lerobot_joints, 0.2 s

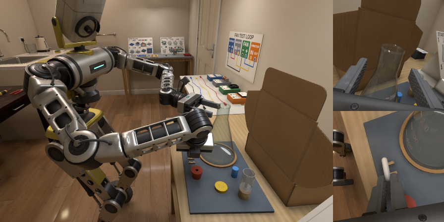R joints 59 32 -49 70 -96 93 -70, 529 -164 69, -8 46 -88, 99 15 -1, 8. L joints 72 17 -91 96 -19 -57 -85, 591 -64 201, 93 -37 -4, -37 -93 0, 70. Torso joints 377. Camera 555 -665 489, -20 87 -45, 98 22 -2
{"right_j1.pos": 59.2, "right_j2.pos": 32.0, "right_j3.pos": -48.7, "right_j4.pos": 70.0, "right_j5.pos": -95.9, "right_j6.pos": 92.5, "right_j7.pos": -70.0, "right_grip.pos": 7, "left_j1.pos": 72.0, "left_j2.pos": 17.3, "left_j3.pos": -91.4, "left_j4.pos": 95.5, "left_j5.pos": -18.5, "left_j6.pos": -57.2, "left_j7.pos": -85.4, "left_grip.pos": 64, "t1.pos": 376.5}

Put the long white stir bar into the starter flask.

{"right_j1.pos": 62.3, "right_j2.pos": 35.2, "right_j3.pos": -47.4, "right_j4.pos": 77.3, "right_j5.pos": -95.7, "right_j6.pos": 95.9, "right_j7.pos": -57.5, "right_grip.pos": 5, "left_j1.pos": 72.9, "left_j2.pos": 13.9, "left_j3.pos": -91.5, "left_j4.pos": 87.5, "left_j5.pos": -18.5, "left_j6.pos": -52.7, "left_j7.pos": -83.8, "left_grip.pos": 64, "t1.pos": 377.6}
